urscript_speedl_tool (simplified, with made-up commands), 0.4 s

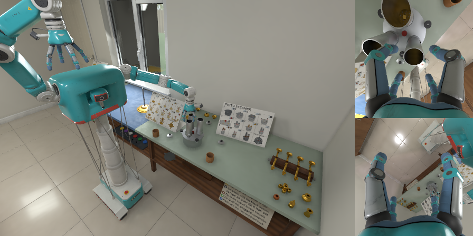R -451 183 696, 0 100 0, 61 0 79, 126, tips 0 -73 123, 72 0 123, 0 72 123, -72 0 123. L 88 691 1055, 1 100 0, 66 -1 -75, 84, tips 0 48 123, 49 0 123, 0 -48 123, -49 0 123. Base. Camera 970, 0 55 84, 100 0 0

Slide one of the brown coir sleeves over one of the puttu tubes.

right: speedl(in_tool([0.000, 0.000, 0.000, 0.00, 0.00, 0.00]), a=5)
right: rq_move(0)
right: set_thumb([0.000, 0.000, 0.000])
right: set_index([0.000, 0.000, 0.000])
right: set_middle([0.000, 0.000, 0.000])
right: set_ring([0.000, 0.000, 0.000])
left: speedl(in_tool([-0.089, -0.084, -0.032, 0.00, -0.01, 0.00]), a=5)
left: rq_move(85)
left: set_thumb([0.000, 0.000, 0.000])
left: set_index([0.000, 0.000, 0.000])
left: set_middle([0.000, 0.000, 0.000])
left: set_ring([0.000, 0.000, 0.000])
set_base([0.000, 0.000, 0.000])
